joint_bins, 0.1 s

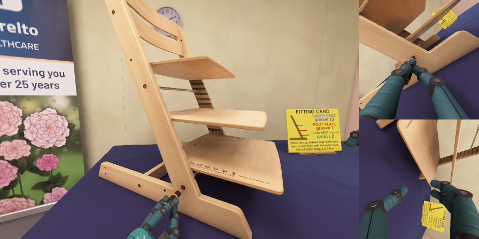R joints 33 104 -52 120 -1 -12 96, 491 -389 240, 83 25 -49, 47 15 87, 46, tips 0 -32 145, 12 31 147, -12 31 146. L joints 10 1 -21 86 -25 3 76, 525 13 79, 90 -44 1, -32 -69 -65, 0, tips 0 -7 147, 12 -14 156, -12 -34 157. Torso joints 484. Base. Head 0 9. Camera 199 1 361, 99 0 -15, 0 -100 0

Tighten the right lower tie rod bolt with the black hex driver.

128 128 128 128 128 128 128 93 128 128 128 128 128 128 128 128 128 128 128 128 128 128 128 128 0 128 128 128 128 129 128 128 128 128 128 128 128 128 128 128
